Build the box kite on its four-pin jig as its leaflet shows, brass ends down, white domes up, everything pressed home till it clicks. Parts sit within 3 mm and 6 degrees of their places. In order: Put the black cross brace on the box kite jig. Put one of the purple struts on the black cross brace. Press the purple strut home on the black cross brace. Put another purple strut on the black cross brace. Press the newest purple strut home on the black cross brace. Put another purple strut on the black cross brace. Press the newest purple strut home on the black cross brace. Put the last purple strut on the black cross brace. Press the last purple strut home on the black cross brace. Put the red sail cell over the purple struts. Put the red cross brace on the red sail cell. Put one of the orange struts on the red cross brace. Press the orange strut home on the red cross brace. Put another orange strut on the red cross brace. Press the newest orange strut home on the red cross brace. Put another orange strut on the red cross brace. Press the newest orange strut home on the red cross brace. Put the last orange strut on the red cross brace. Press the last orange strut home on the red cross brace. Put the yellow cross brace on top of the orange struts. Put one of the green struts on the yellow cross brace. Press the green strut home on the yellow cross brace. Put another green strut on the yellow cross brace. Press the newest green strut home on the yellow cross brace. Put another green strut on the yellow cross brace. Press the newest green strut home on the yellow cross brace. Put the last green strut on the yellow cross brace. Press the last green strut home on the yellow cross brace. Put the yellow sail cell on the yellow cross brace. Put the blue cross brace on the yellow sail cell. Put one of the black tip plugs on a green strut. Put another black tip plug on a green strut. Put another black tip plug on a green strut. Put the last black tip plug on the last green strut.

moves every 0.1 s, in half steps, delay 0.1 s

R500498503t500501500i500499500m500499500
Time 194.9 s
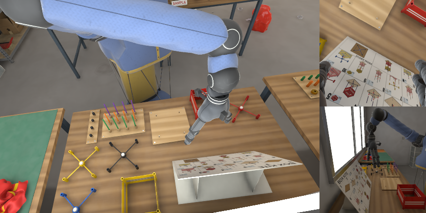C553 R536650335500600501584500554152t500408677i515590678m485590678e430535354

R500488503t500509500i500491500m500491500
R500472503t500512500i500488500m500488500
R500454503t500511499i500489499m500489499
R500442503t500508499i500490499m500490499
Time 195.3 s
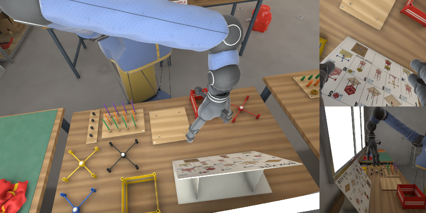C553 R535643335500600501584499554133t500421677i515577678m485577678e429533356

R502442504t500507500i500489500m500489500
R502454504t500506500i500488500m500488500e505478517
R502472504t500506500i500488500m500488500
Rt500507500i500488500m500488500
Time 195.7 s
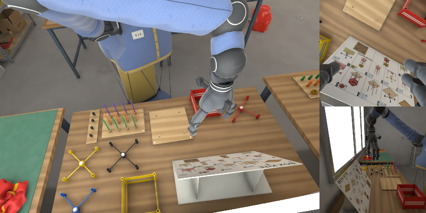C553 R536635335500600501584499554111t500429677i515562678m485562678e429528359

Rt500508500i500488500m500488500
Rt500508500i500488500m500488500
Rt500509500i500488500m500488500
Rt500509500i500488500m500488500
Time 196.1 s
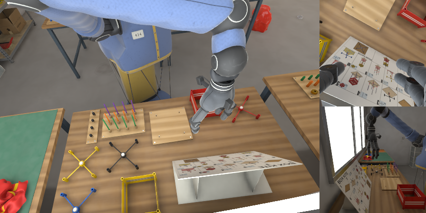C553 R536635335500600501584499554090t500438677i515550678m485550678e429528359

Rt500510500i500488500m500488500
R501494506t500510500i500488500m500488500
Rt500510500i500489500m500489500
Rt500512500i500495500m500495500
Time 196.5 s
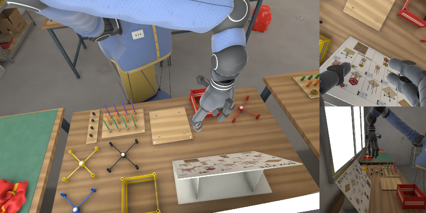C553 R536635335500600501584499554063t500450677i515536678m485536678e429528359

Rt500512500i500496500m500496500
Rt500512500
Rt500501500i500497500m500497500
Rt500502500i500499500m500499500
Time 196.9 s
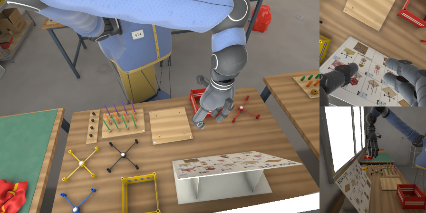C553 R536635335500600501584499554048t500461677i515531678m485531678e429528359

Rt500503500i500499500m500499500
Rt500509498i500496499m500496499e505502494
Rt500501500i500499500m500499500
Rt500502500i500501500m500501500e503498492
R500500503e503496490
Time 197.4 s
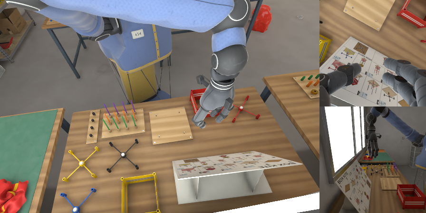C553 R536635335500600501584500554041t500466676i515530678m485530678e429527359

Rt500501500e503494490
Re504496488
Re504494488
Re504492488
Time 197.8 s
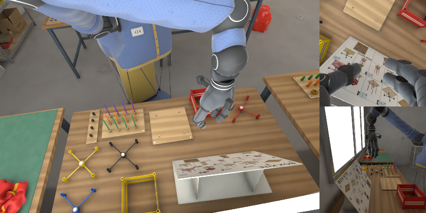C553 R536635335500600501584499554042t500467676i515531678m485531678e429525357

Re504492488
Re504490485
Re504488485
Re504488485
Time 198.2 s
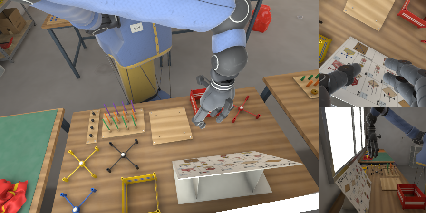C553 R536635335500600501584500554042t500467676i515531678m485531678e430521355

Re507488485
Re507486485
Re505486484
Re505488484
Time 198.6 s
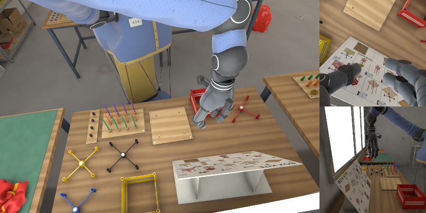C553 R536635335500600501584500554042t500467676i515531678m485531678e431517352

Re507486485
R500498503e507486485
Re507486485
Re507488485
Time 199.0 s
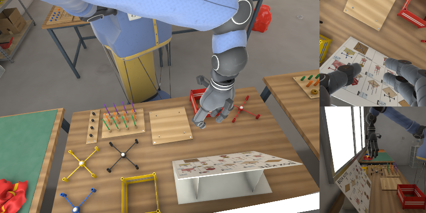C553 R536635335500600501584500554042t500467676i515531678m485531678e432513350

Re507486485
Re507486485
Re508486486
Re508486486
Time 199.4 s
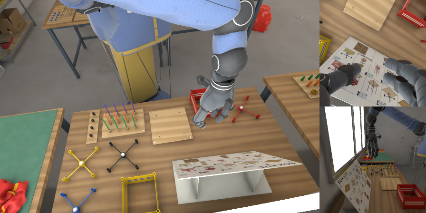C553 R536635335500600501584500554042t500467676i515531678m485531678e433509347

Re508486486
Re508486486
Re510486487
Re510488487
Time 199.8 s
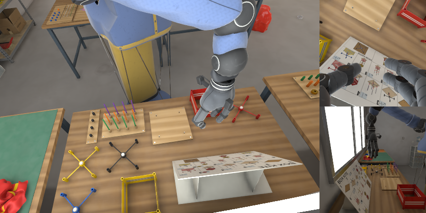C553 R536635335500600501584500554042t500467676i515531678m485531678e435505345

Re509488489
Re509488489
Re509488489
Re509488489
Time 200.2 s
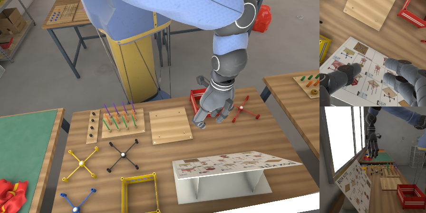C553 R536635335500600501584500554042t500467676i515531678m485531678e437501343

Re510488490
Re510488490
R500496503e510488490
Re510488490
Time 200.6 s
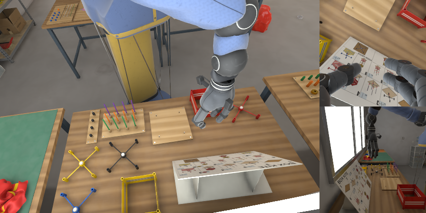C553 R536635335500600501584500554042t500467676i515531678m485531678e438497341

Re510488490
Re509490492
Re508494493
R500496503e507496495
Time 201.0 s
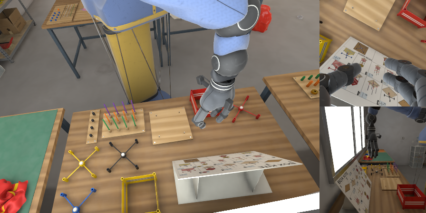C553 R536636336500600501584500554042t500467676i515531678m485531678e440494340

Re507494495
Re507496495
Re507498495
Re505500497
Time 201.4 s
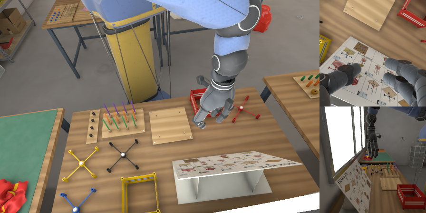C553 R536635335500600501584500554042t500467676i515531678m485531678e441492339

Re505498497
hold
R500494503e502500497
hold
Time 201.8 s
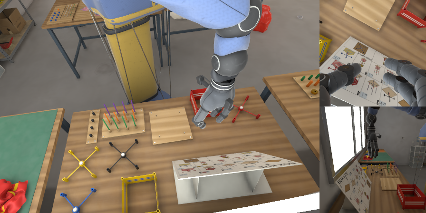C553 R536635335500600501584499554042t500467676i515531678m485531678e442491339

hold
hold
hold
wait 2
R494496501
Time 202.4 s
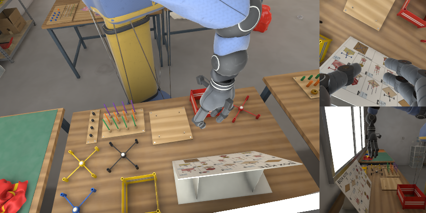C553 R536635335500600501584499554042t500467676i515531678m485531678e442491338

R487496497500502500500
R479496494500504500500
R472494493499504502500
R465494490499504502500
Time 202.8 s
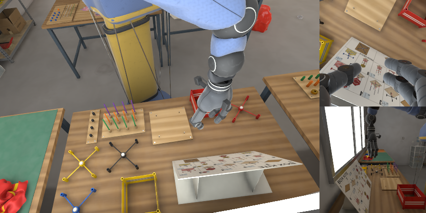C553 R532635334500600501585499552042t500467676i515531678m485531678e438491338

R459494488499506502500
R453494485500508500500
R447494486500508500500
R440494485499508502500
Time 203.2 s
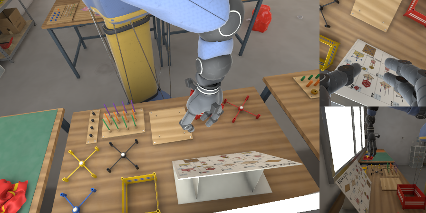C553 R521634330500600500588500547042t500467676i515531678m485531678e428490336

R434494486499508502500
R430494488499510502500
R428496488499510502500
R423496490499510502500e424516493
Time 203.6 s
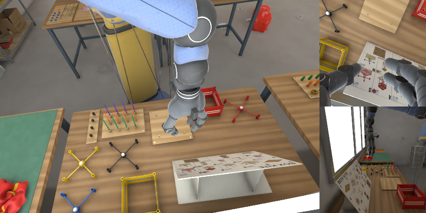C553 R508634327499600499591501542042t500467676i515531678m485531678e414491335

R421496490500510500500
R420496495500512500500
R419498499500512503500
R419496502500510503500
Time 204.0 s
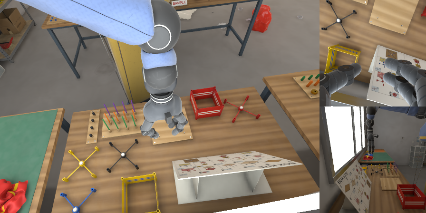C553 R491634325499600499594501534042t500467676i515531678m485531678e395493335

R421496503500510500500
R419498505500512500500e414522511
R421500509502510501500e419526512
R426500513502510501500
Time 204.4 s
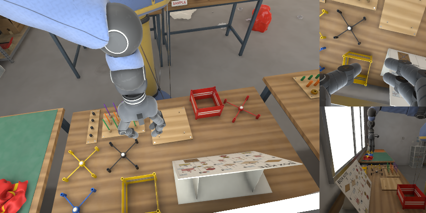C553 R473634325499600499596501527042t500467676i515531678m485531678e377496337

R430500514499510502500
R434500516499510502500
R438500517500508500500
R441500519500508500500
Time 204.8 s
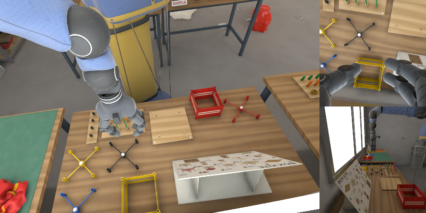C553 R458634327499600499598501520042t500467676i515531678m485531678e361499342

R447500519500508500500
R452500518500508500500
R458500518502506501500
R462500519502506501500
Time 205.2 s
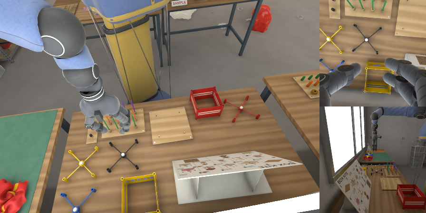C553 R445635331500600500599500514042t500467676i515531678m485531678e349502346

R469498516500506500500
R473498514
R479498514500502500500
R484500510
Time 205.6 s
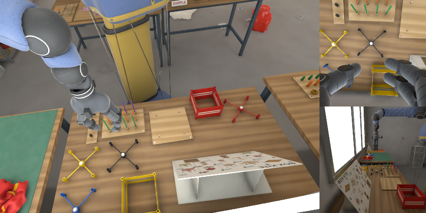C553 R440635333500600500599500511042t500467676i515531678m485531678e342504349

R489498507500502500500
R496498505
hold
hold
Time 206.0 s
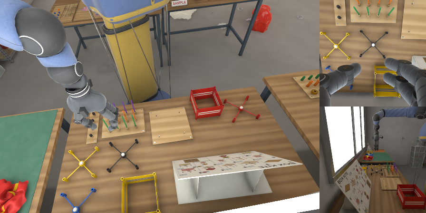C553 R438635334500600500600500510042t500467676i515531678m485531678e341505350

R500520503e497532498
R500546503e494554495
R499576504
R500596503
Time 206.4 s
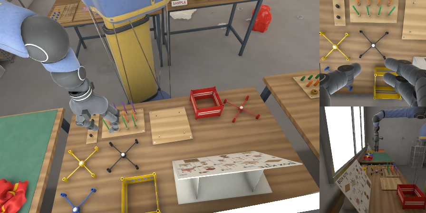C553 R438645334500600500600500510042t500467676i515531678m485531678e342513348

R502606504e525544482
R502608504
R500608503
R499608504e528554484
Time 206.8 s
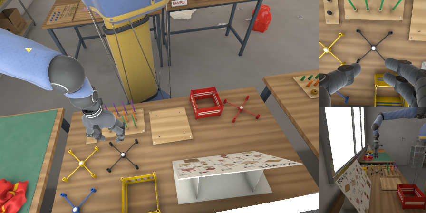C553 R438666334499600501600501510042t500467676i515531678m485531678e349523344

R499606504
R500600503
R500580503
R502556501e500552503
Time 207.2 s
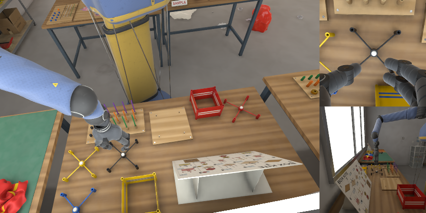C553 R438689334499600501600501510042t500467676i515531678m485531678e356534341

R500526503e489536507
R499506504
hold
hold
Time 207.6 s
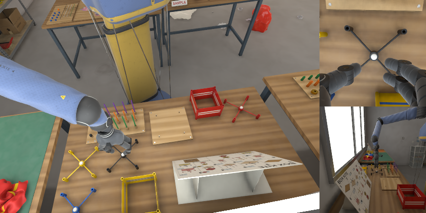C553 R438694334500600500600500510042t500467676i515531678m485531678e355538342

R506520505e498528503
R511542509e505552504
R510550510
R507544508
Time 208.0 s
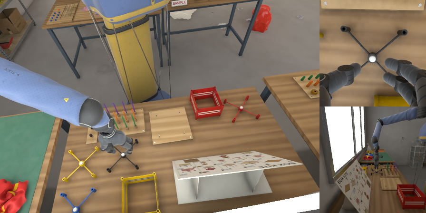C553 R439701335500600500600500510042t500467676i515531678m485531678e356545342

R505542507
R502538504
R500536503
R499530502
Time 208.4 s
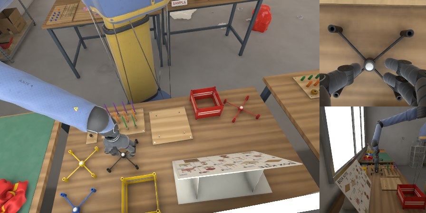C553 R440710336500600500600500510042t500467676i515531678m485531678e359551341

R500518503
hold
hold
hold
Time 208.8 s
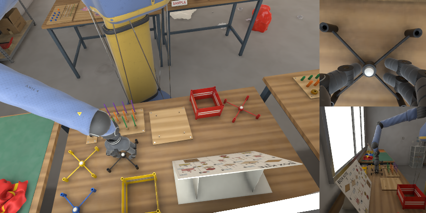C553 R440714336500600500600500510042t500467676i515531678m485531678e360553341

Rt500505500i500495500m500495500
R499498502
hold
R499496502t500505500i500495500m500495500
Rt500501500i500501500m500500501
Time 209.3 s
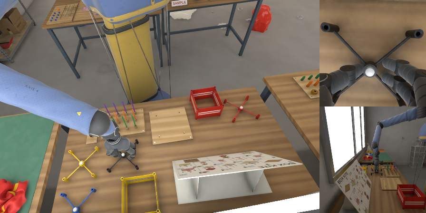C553 R439714336500600500600500510034t500471677i515527678m485528678e360553341

R500494503t500504499i500497499m500497499
R500478503t500508497i500494498m500494498e496488499
R502454504t500512496i500491497m500491497e490476500
R507426508e482460501
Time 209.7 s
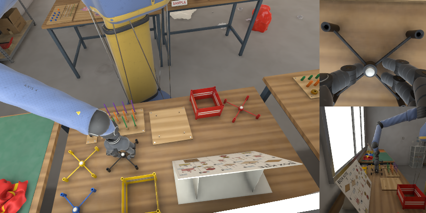C553 R439711335500600500600500510031t500473676i515526678m485526678e358550342

R514408511i500491498m500491498
R527402521502498501500
R541402532
R551406538e517462488
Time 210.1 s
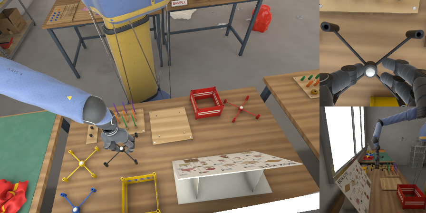C553 R444689340500600500599500511030t500473676i515526678m485526678e355541341

R559414542e531464484
R567430551502498501500e549476480
R576446558e567488477
R584468562e582500474
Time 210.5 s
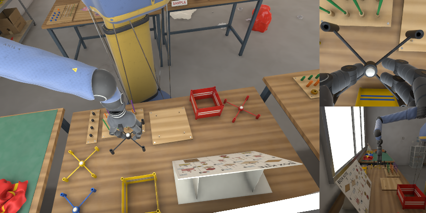C553 R456676348500600500599500511030t500473676i515526678m485526678e365535337

R589486565e595508474
R589502568500498500500e603518477
R587514567e605524481
R583530563
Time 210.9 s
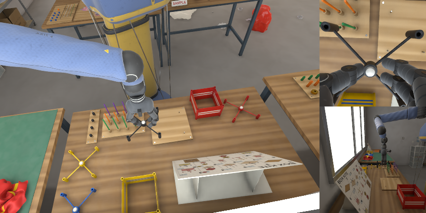C553 R475674362500600500599500512030t500473676i515526678m485526678e388538332

R578544559
R570560556500498500500
R565568550e584558503
R561572546e578558508
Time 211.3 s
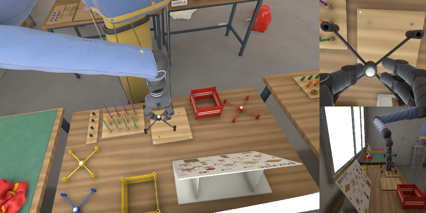C553 R491685374499600500599501513030t500473676i515526678m485526678e409549331

R555570544500498497500e570554512
R538558533e544548512
R520542516
R505522507
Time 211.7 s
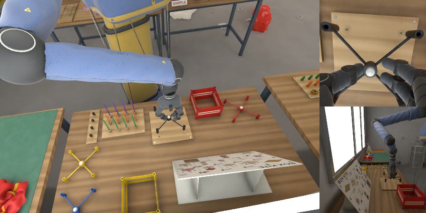C553 R501700381500600500599500514030t500473676i515526678m485526678e421559334

R500506503
hold
hold
R500498503
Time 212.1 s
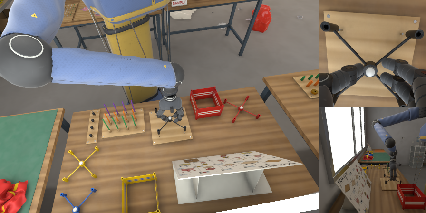C553 R502702381500600500599500514030t500473676i515526678m485526678e421560334

R500502503
R499506502
R499508502498500499500
R499508502498498499500
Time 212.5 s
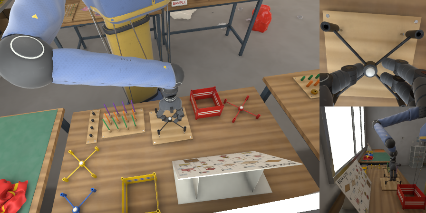C553 R501703381501600500599499514030t500473676i515526678m485526678e421561334

R500508503498498499500
R500506503
R499508502500500497500
R499508502
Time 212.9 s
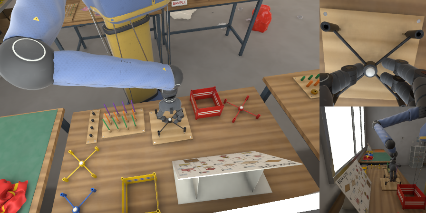C553 R501705381502600500599498515030t500473676i515526678m485526678e420562334

R499508502498498499500
R500508503498498499500
R500508503
R499508502
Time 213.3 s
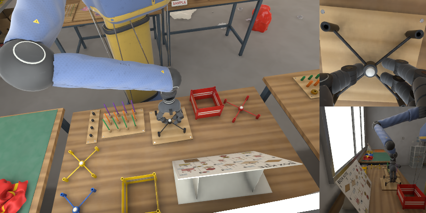C553 R501708381503600499599497515030t500473676i515526678m485526678e419564335

R500508503
R500508503
R500508503
R500508503
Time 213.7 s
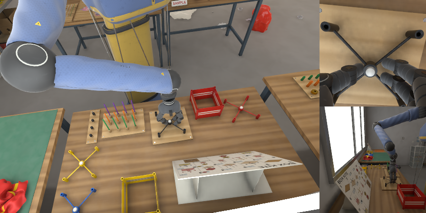C553 R501710381503600499599497516030t500473676i515526678m485526678e419566335

R500508503
R502506501
R500496503
hold
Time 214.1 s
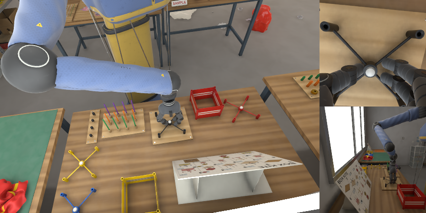C553 R501711381503600499599497516030t500473676i515526678m485526678e419566335

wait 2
Rm500491496
hold
Rt500507498i500494498m500493498
R502498501t500502499i500498499m500498500
Rt500499500i500501500m500501501
Rt500498500i500502500m500502500
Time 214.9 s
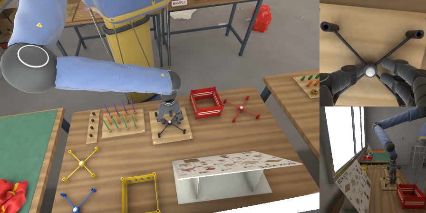C553 R501711381503600499599497516032t500472676i515526678m485527678e419566335

Rt500497500i500503500m500503500
Rt500497500i500504500m500504500
hold
hold
